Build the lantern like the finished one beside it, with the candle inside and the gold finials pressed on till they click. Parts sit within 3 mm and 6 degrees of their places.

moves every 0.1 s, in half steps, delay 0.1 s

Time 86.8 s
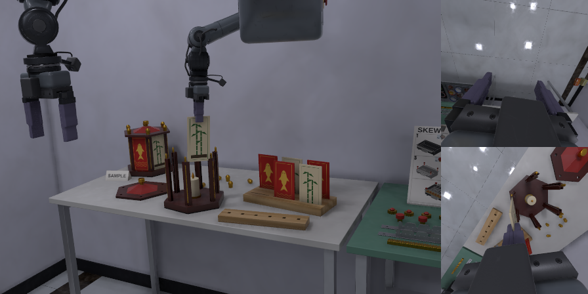C513 R474570671496600498465500594003e543473685 L412541483500600500416500554094e450443427

R488514496
R496516497501500496500
R500510500
hold
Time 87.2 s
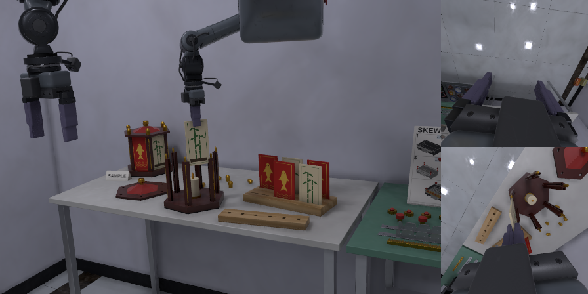C513 R472573671500600500465500594003e538476685 L412541483500600500416500554094e450443427

hold
R500518500
R500540500
R500560498
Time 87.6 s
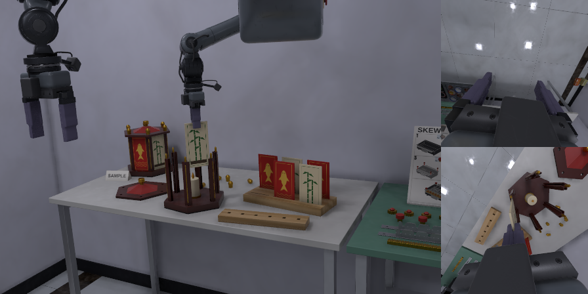C513 R472577671500600499465501594003e537477684 L412541483500600500416500554094e450443427

R498572500
R500578500
R500578500
R500578500
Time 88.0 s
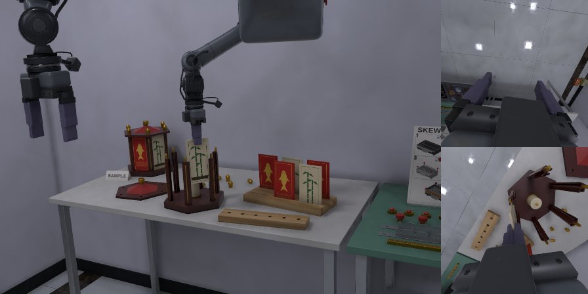C513 R472594671500600499465501594003e533485682 L412541483500600500416500554094e450443427

R500574500
R500558500
R500540500
R500528500
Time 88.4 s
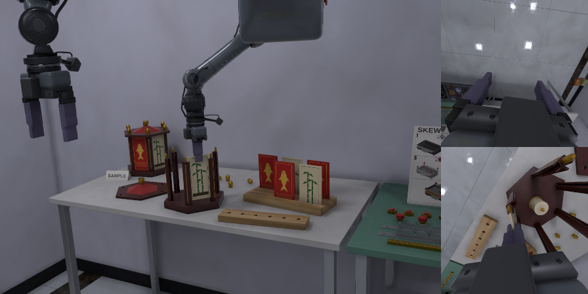C513 R472608670500600499465500594003e530492679 L412541483500600500416500554094e450443427

R500522502
R500512500
hold
hold
R500502498500500500523
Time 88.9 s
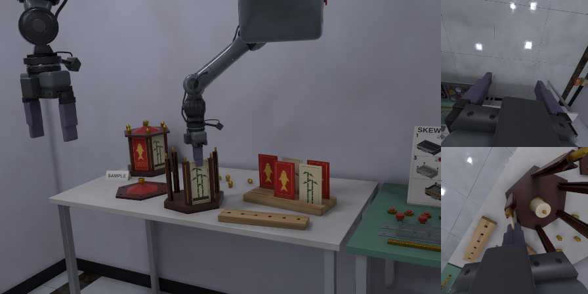C513 R472611671500600500465500594003e529494678 L412541483500600500416500554094e450443427

hold
hold
hold
hold
hold
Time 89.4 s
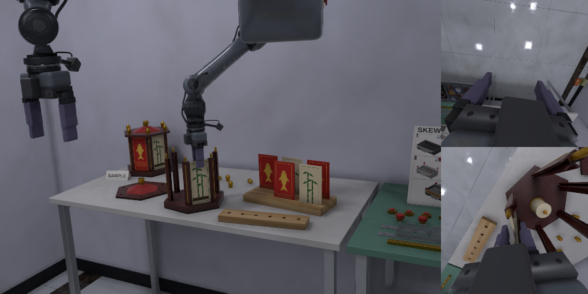C513 R472611670500600500465500594026e529494678 L412541483500600500416500554094e450443427

R502488500
R502466500
R505448505500492500500
R517438511500478500500
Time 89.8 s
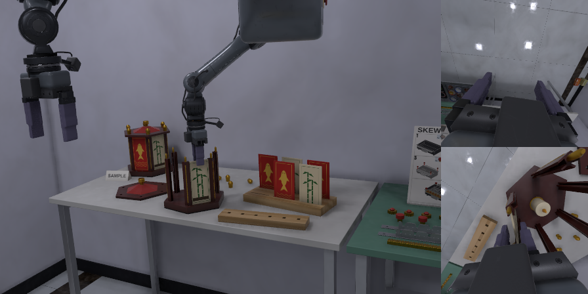C513 R473606670500600500464500593026e532490680 L412541483500600500416500554094e450443427

R540444518500458500500
R565464528500438500500
R582480533498426500500
R588486535498422500500
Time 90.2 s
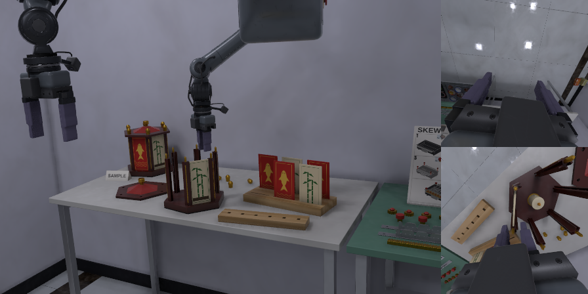C513 R483596675500600500432500573026e543479684 L412541483500600500416500554094e450443427

R591490538500422500500
R593494540500422500500
R595498541500422500500
R593498540500422500500
